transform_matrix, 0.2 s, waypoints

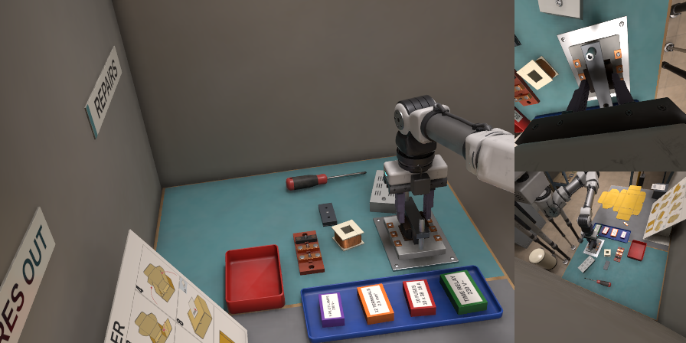R 565 -79 70, 0 0 -100, -100 -1 0, 42. Base. Camera 846 821 785, 2 -85 -53, -99 6 -13
matrix: 0.008 -1.000 0.000 0.565 -1.000 -0.008 -0.003 -0.079 0.003 0.000 -1.000 0.070; gripper: 0.042
base: 0.000 0.000 0.000

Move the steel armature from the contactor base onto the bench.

matrix: 0.008 -1.000 0.000 0.565 -1.000 -0.008 -0.002 -0.079 0.003 0.000 -1.000 0.070; gripper: 0.019
